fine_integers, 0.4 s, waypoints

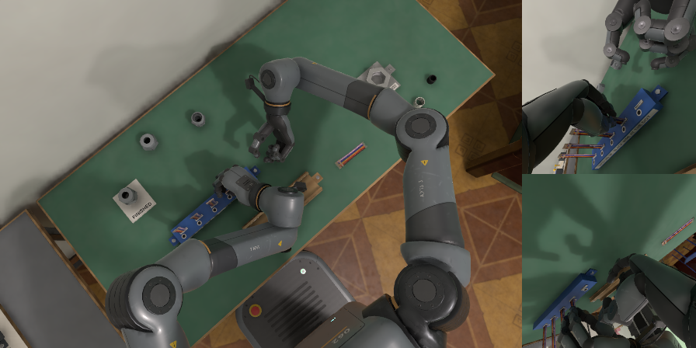R 488 -187 71, -33 91 -25, -53 -40 -74, 16, tips 17 24 108, 26 69 110, 6 44 75, -13 40 66. L 483 -79 59, 13 42 -90, -99 -2 -15, 0, tips 17 -41 123, 24 -54 124, 6 -54 124, -13 -50 121. Camera 317 -59 1057, 14 -11 -98, -62 -78 -1
48832,-18680,7053,-18640,3210,7263,1593,1725,2396,10756,2596,6895,10950,560,4383,7491,-1312,4027,6618,48310,-7875,5923,-19738,18659,2797,0,1669,-4079,12273,2413,-5405,12410,560,-5443,12399,-1282,-5003,12138

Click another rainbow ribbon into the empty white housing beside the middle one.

48880,-18768,7089,-18638,3214,7260,1588,1706,2339,10754,2611,6898,10946,560,4380,7471,-1335,4058,6606,48239,-7860,5988,-19714,18656,2810,336,1646,-3739,12288,2425,-5743,12421,560,-5889,12423,-1289,-5477,12134
